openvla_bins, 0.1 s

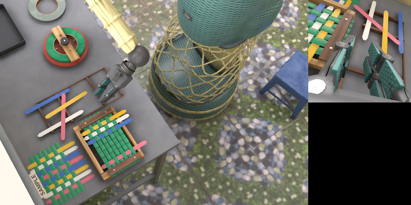R -216 -28 1739, -68 67 31, -61 -74 27, 27. Base. Camera 1684, 7 -39 -92

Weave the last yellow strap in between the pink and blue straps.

113 121 131 125 124 128 61 128 128 128
